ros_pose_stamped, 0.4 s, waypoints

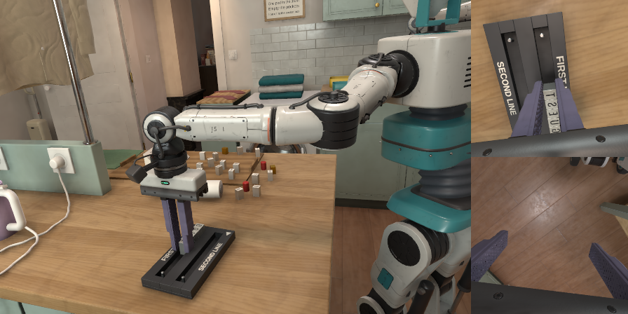R 374 -343 174, 0 0 -100, 0 100 0, 128. L 73 762 36, 0 0 -100, 77 64 0, 19. Base. Camera -518 904 433, 85 -41 -34, -46 -89 -8
right_pose: {position: {x: 0.3735, y: -0.3430, z: 0.1741}, orientation: {x: 0.000, y: 1.000, z: 0.000, w: 0.000}}
right_gripper: {position: 0.1280}
left_pose: {position: {x: 0.0730, y: 0.7617, z: 0.0365}, orientation: {x: -0.424, y: -0.906, z: -0.001, w: 0.002}}
left_gripper: {position: 0.0188}
base: {forward: 0.0000, left: 0.0000, turn_left: 0.000}

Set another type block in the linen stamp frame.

right_pose: {position: {x: 0.3737, y: -0.3429, z: 0.1740}, orientation: {x: 0.000, y: 1.000, z: 0.000, w: 0.000}}
left_pose: {position: {x: 0.0738, y: 0.7611, z: 0.0365}, orientation: {x: -0.424, y: -0.906, z: 0.000, w: 0.001}}
left_gripper: {position: 0.0298}
base: {forward: 0.0000, left: -0.0001, turn_left: 0.000}
